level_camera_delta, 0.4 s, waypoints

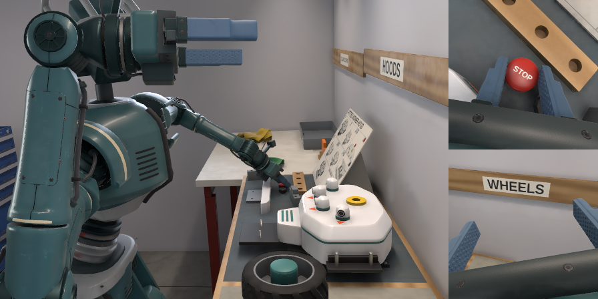R 17 6 529, 99 7 9, 11 -25 -96, 110. L 186 524 1528, 61 72 33, 47 0 -88, 36. Base. Camera 550, -2 24 97, 100 7 0

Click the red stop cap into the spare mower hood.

L500491500500500500464 B500500500
